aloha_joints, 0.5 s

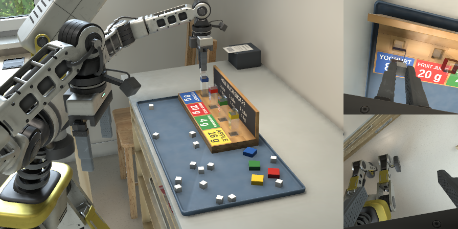R joints 158 69 -111 119 133 -115 55, 261 -292 1177, 0 0 -100, 0 -100 0, 110. L joints 87 86 -73 76 87 -104 11, 361 587 1000, 0 -1 -100, 37 -93 1, 15. Torso joints 386. Base. Camera 548 -1032 1624, -17 88 -45, 99 16 -6
[1.511, 1.504, -1.269, 1.328, 1.516, -1.810, 0.201, 0.14, 2.750, 1.207, -1.936, 2.078, 2.316, -2.011, 0.967, 1.00, 0.386, 0.000, 0.000, 0.000]

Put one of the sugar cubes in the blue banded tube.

[1.504, 1.487, -1.270, 1.282, 1.503, -1.794, 0.170, 0.10, 2.750, 1.206, -1.936, 2.078, 2.317, -2.011, 0.967, 1.00, 0.386, 0.000, 0.000, 0.000]
